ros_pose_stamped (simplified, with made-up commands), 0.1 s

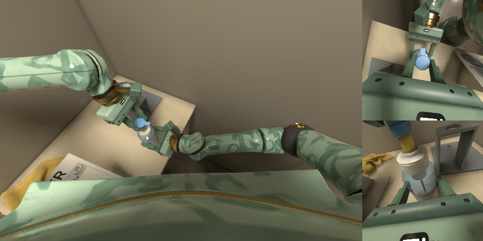R 324 118 62, 35 85 -38, 92 -38 0, 66. L 325 124 184, -14 -34 -93, -91 41 -1, 34. Base. Camera 112 -3 587, 47 -2 -88, -4 -100 0
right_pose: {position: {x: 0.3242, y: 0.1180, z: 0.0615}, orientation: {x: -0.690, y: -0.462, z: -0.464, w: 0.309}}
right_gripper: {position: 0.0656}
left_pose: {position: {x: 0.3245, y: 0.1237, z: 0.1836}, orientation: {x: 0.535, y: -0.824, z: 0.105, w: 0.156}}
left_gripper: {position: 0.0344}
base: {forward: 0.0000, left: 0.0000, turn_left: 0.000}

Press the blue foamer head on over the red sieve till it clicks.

right_pose: {position: {x: 0.3245, y: 0.1180, z: 0.0617}, orientation: {x: -0.690, y: -0.460, z: -0.465, w: 0.310}}
right_gripper: {position: 0.0622}
left_pose: {position: {x: 0.3267, y: 0.1243, z: 0.1802}, orientation: {x: 0.536, y: -0.824, z: 0.101, w: 0.152}}
left_gripper: {position: 0.0237}
base: {forward: 0.0001, left: 0.0001, turn_left: 0.000}
